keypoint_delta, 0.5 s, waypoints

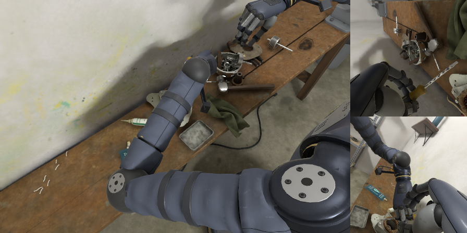R 198 486 560, -42 86 -28, -76 -51 -41, 32, tips 15 24 124, 24 71 125, 6 70 125, -10 41 66, -21 39 59. L 45 598 555, -44 68 59, -87 -15 -48, 16, tips 17 -31 124, 24 -62 126, 6 -62 125, -10 -41 61, -21 -40 55. Base. Camera 783, -3 85 53, 100 3 0

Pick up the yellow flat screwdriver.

R440500470503502502497498498t500500500i500501500m500500500r500500499l500500500 L503512436506435557482437539t499495499i500503500m500501500r500500500l500500500 B500500501
